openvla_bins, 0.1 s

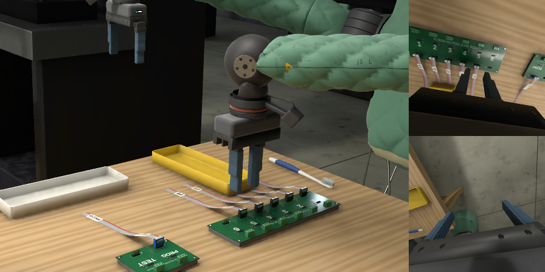R -187 -197 1625, -4 95 31, -60 -27 76, 110. L 69 78 1162, -4 95 31, -77 17 -62, 30. Camera 511, 4 -95 -31

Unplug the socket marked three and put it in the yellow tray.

128 128 128 128 128 128 255 128 129 129 128 127 127 70
